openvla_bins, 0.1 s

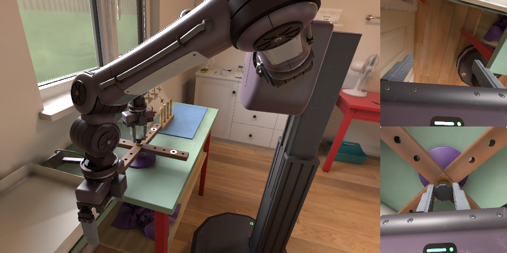R -210 48 900, -7 89 45, 80 -23 56, 32. L -184 200 492, -6 89 45, 16 -44 88, 110. Base. Camera 568, 7 -89 -45

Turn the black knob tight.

128 128 128 128 134 131 0 128 128 128 128 128 128 255 128 128 128
